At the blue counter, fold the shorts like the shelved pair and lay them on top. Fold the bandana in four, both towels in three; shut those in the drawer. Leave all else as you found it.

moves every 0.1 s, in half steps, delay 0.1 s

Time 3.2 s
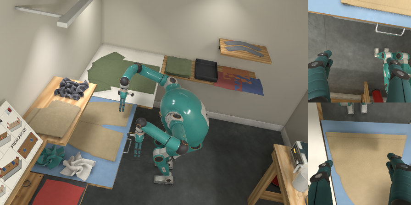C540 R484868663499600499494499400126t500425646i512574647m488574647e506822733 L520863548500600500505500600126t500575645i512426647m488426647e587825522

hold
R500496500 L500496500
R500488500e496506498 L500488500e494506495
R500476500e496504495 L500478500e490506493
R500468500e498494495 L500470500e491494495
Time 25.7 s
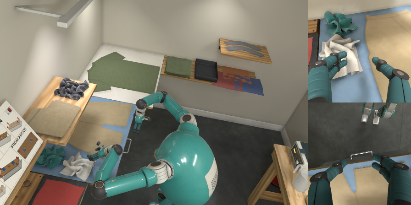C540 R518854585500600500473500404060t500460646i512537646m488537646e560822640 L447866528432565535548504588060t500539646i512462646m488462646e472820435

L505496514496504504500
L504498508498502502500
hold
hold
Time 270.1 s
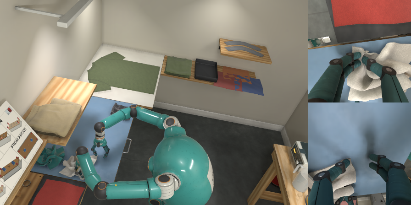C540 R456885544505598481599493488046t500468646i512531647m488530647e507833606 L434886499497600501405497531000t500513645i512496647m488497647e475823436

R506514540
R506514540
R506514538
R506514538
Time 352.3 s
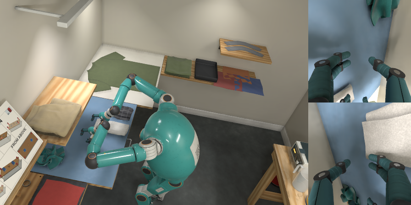C540 R434873603438577517574564480043t500469645i512529646m488529646e495804658 L423873561438577517426436520043t500530646i512470647m488471647e454825477

B502536518
L502498499 B503537518
B503536518
B503535517
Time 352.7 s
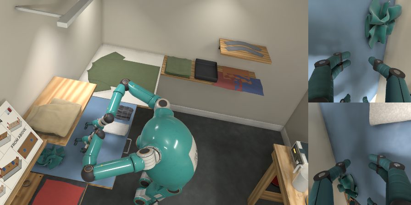C540 R426873580437577513575564484043t500469645i512529646m488529646e485804639 L418873538438577514425436516043t500530646i512470647m488471647e454825456

B502534516
B502531515
B502528514
B502524512
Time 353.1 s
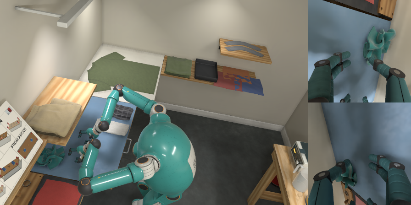C540 R422873562437577511575564487043t500469645i512529646m488529646e478804626 L414873520437577511424436513043t500530646i512470647m488471647e454825442

B502520510
B501516508
B501512506
B501507503
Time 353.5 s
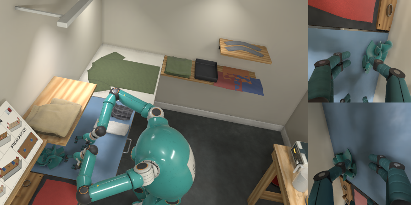C540 R418873549436577509576564489043t500469645i512529646m488529646e472804613 L412873507437577509424436510043t500530646i512470647m488471647e454825428

hold
hold
hold
hold
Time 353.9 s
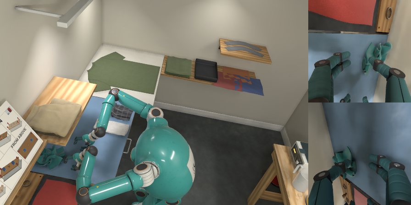C540 R418873549436577508576564489043t500469645i512529646m488529646e471804612 L412873507437577509424436510043t500530646i512470647m488471647e454825427

hold
Re500508502
R500500500e501532510
Re502552516
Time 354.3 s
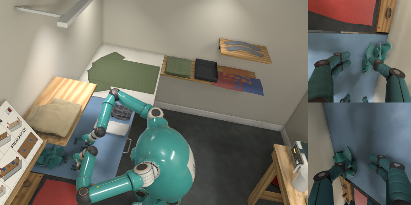C540 R418873549436576508576564489043t500469645i512529646m488529646e472805612 L412873506437577509424436510043t500530646i512470647m488471647e454825427

Re504562516
Re506564511
Re507564507
Re507566505
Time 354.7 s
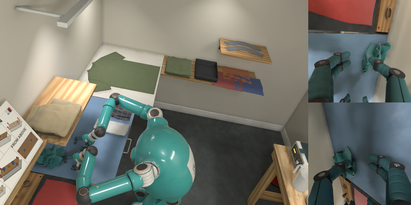C540 R418873549436577509576564489043t500469645i512529646m488529646e472817615 L412873506437577509424436510043t500530646i512470647m488471647e454825427

R500500498e508564501
R500500500e506546499
hold
hold
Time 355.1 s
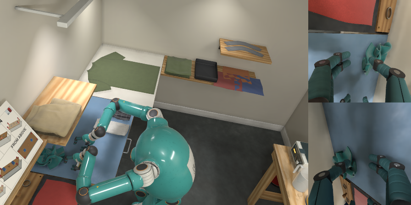C540 R418873549436577509576564489043t500469645i512529646m488529646e474830616 L412873506437577509424436510043t500530646i512470647m488471647e454825427

hold
hold
R490502501t500502500i500498500m500498500 L490504501t500497500i500503500m500503500
R480506501500500498500t500504500i500496500m500495500 L479506505500500498500t500495500i500505500m500505500
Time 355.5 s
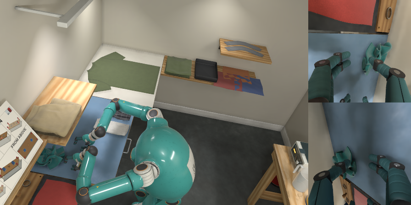C540 R418873549436577509576564490043t500469645i512529646m488529646e474830616 L412873506437577509424436510043t500530646i512470647m488471647e454825427

R468508501t500504500 L467510507t500495500i500505500m500505500
R460510502499500496500t500504500i500496500m500495500 L459510510500500498500t500495500i500505500m500505500
R456512504t500504500i500496500m500496500 L457514510499500496500t500499500i500502500m500501500
R456512504499500496500t500504500i500496500m500496500 L455512511499500496500t500495499i500503499m500503499
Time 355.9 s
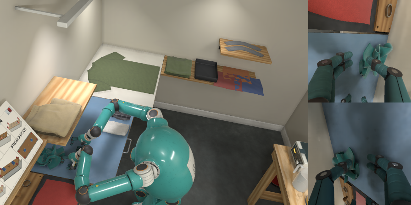C540 R410875549438578509577562489033t500474645i512525646m488524646e473830614 L404875508438578509423438511031t500524646i512476647m488477647e453826429

R456512504499500496500i500498500m500498500 L453512509t500498500i500503500m500502500
R456510502i500498500 L455512509500500498500t500495499i500503499m500503499
R456510502499500496500t500504499i500497499m500497499 L455510509499500496500t500491497i500507498m500507498e493496523
R456508502499500494500t500501500i500499500m500499500 L455508509499500494500t500501500i500501500m500500501
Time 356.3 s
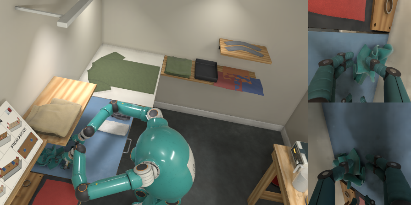C540 R399878550441580508579560489026t500478645i512521646m488521646e471830610 L393878510441580508421440511022t500519644i512480646m488480645e451827435

R454506505497500492500t500503500i500498500m500497500 L453506509499500492500i500499501m500499501
R454508505499500492500t500499501i500501501m500501501 L453510509499500492500t500505502
R454504505499500492500 L453506509499500492500
R456506502499500492500 L455506509499500492500
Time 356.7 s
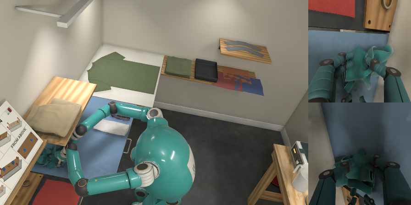C540 R391879551445583508582555489024t500479645i512521646m488520647e469830606 L384880512445583507417445511025t500522645i512480646m488480646e450827440

R464504503499500494500 L465502507499500494500
R474502502499500496500 L475502506499500496500
R488500502 L486502502
R496500501
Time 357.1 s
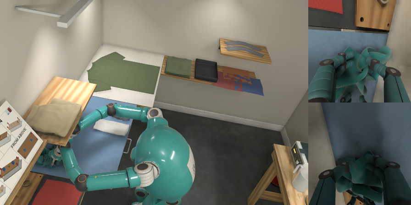C540 R384880552449586507585551488025t500478646i512521647m488521647e467829599 L377881513449586507415449512026t500522646i512479646m488480646e448827447

hold
hold
R500506500499498496500 L498504500499500496500
R498510502499498492500 L498506500499502492500
R498510502499500490500 L496508501499502492500
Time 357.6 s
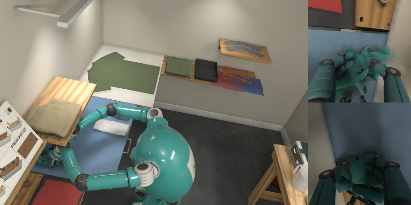C540 R383880552450586507585551488025t500478646i512521647m488521647e467829599 L377881513450586507414450512026t500522646i512479646m488480646e448827448

R498508502499500492500 L498508498499500492500
L500504498499500494500
R500502500 L500500500
hold
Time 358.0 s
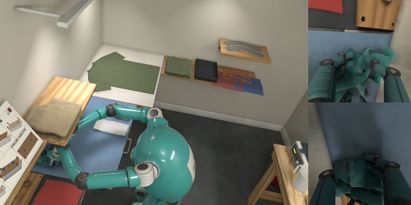C540 R383882552455589506588546488025t500478646i512521647m488521647e466829597 L376883513455589506412455513026t500522646i512479646m488480646e448827450

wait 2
R500502500 L500502500
R500504500 L500504500
R500504500 L500506500
R500504500 L500506500
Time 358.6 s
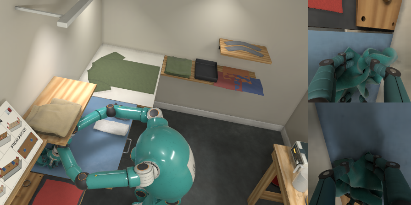C540 R383883552454589506588546488025t500478646i512521647m488521647e467829597 L376883513455589506412455513026t500522646i512479646m488480646e448827450

R500506500 L500504500
R500506500 L500504500
R500506500 L500504500
L500506500
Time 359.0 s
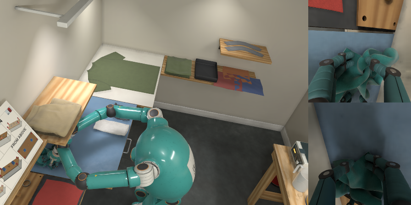C540 R383884552454589506588546488025t500478646i512521647m488520647e467830597 L376884513455589506412455513026t500522646i512479646m488480646e448827451

Rm500501500
hold
Rm500502500
Lm500499500
hold
R500504502500502498500
R503504504m500503501 L502502500500498500500i500499501m500498501
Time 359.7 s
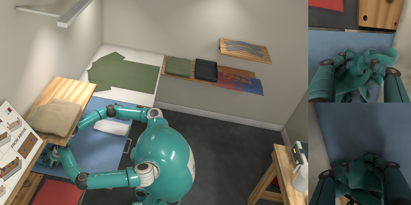C540 R383884552454589506588546488025t500478646i512520646m488520646e467830597 L376885513455589506412455513025t500522646i512480646m488480646e448828451

R507504505500502498500i500502501 L506504499
R514504510 L512504496500496500500i500498501
R518506512500504498500 L516504496500496498500
R522506515i500503501m500504502 L520504495500496498500m500497501
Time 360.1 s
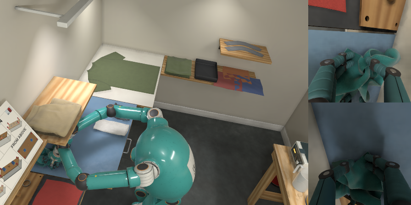C540 R385884553456589506588545487024t500478646i512520646m488520646e467830599 L378885512455589505412454511025t500522646i512480647m488480646e448828449

R527504518502506498500 L524504497500496498500i500497500
R529504520502506498500i500504501 L528504496500496498500
R531506522500506498500i500504501 L529506494500494498500i500496501
R536506523500506498500i500504501m500505502 L531504491500492498500i500496501m500496501
